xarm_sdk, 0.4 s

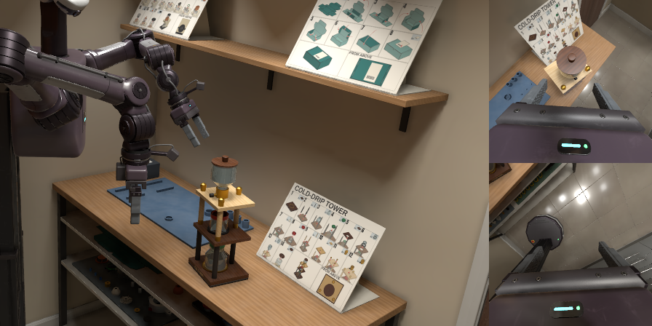R 268 -396 415, 0 0 -100, 0 -100 0, 110. L 491 21 465, 53 -25 -81, -43 -90 0, 91. Base. Camera 198 -1662 997, 24 91 -33, 97 -22 10
right.set_servo_cartesian([268.4, -395.8, 415.0, -179.8, 0.2, 0.0])
right.set_gripper_position(850)
left.set_servo_cartesian([490.9, 21.4, 465.3, -179.7, -35.5, -25.7])
left.set_gripper_position(699)
base.move(0.0, 0.0, 0.0)

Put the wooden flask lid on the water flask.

right.set_servo_cartesian([268.5, -396.1, 415.2, -179.9, 0.2, 0.0])
left.set_servo_cartesian([427.1, 51.4, 464.9, -179.7, -35.3, -25.7])
left.set_gripper_position(850)
base.move(0.0, 0.2, 0.0)
